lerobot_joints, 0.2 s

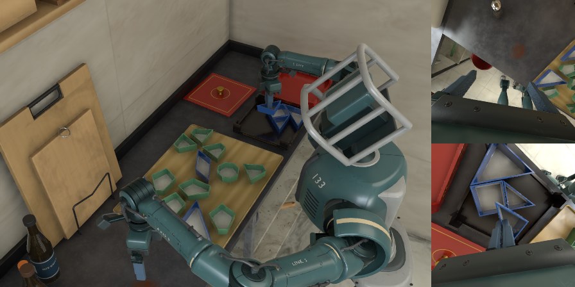R joints 110 108 -109 91 -92 93 138, 253 -616 89, -4 8 -100, -43 90 9, 2. L joints 116 40 -103 79 108 -97 38, 522 246 271, 0 0 -100, 0 -100 0, 110. Torso joints 317. Base. Camera 268 979 1301, 9 -74 -66, -99 -12 0
{"right_j1.pos": 110.1, "right_j2.pos": 108.2, "right_j3.pos": -109.4, "right_j4.pos": 90.6, "right_j5.pos": -92.2, "right_j6.pos": 93.1, "right_j7.pos": 137.9, "right_grip.pos": 2, "left_j1.pos": 115.5, "left_j2.pos": 40.2, "left_j3.pos": -103.3, "left_j4.pos": 79.4, "left_j5.pos": 108.3, "left_j6.pos": -97.1, "left_j7.pos": 38.1, "left_grip.pos": 100, "t1.pos": 317.5, "forward.pos": 0.0, "left.pos": 0.0, "turn_left.pos": 0.0}

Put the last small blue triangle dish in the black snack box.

{"right_j1.pos": 111.3, "right_j2.pos": 106.5, "right_j3.pos": -110.0, "right_j4.pos": 81.2, "right_j5.pos": -91.8, "right_j6.pos": 91.9, "right_j7.pos": 149.1, "right_grip.pos": 0, "left_j1.pos": 115.5, "left_j2.pos": 40.2, "left_j3.pos": -103.3, "left_j4.pos": 79.4, "left_j5.pos": 108.3, "left_j6.pos": -97.0, "left_j7.pos": 38.1, "left_grip.pos": 100, "t1.pos": 318.3, "forward.pos": 0.0, "left.pos": 0.0, "turn_left.pos": 0.0}
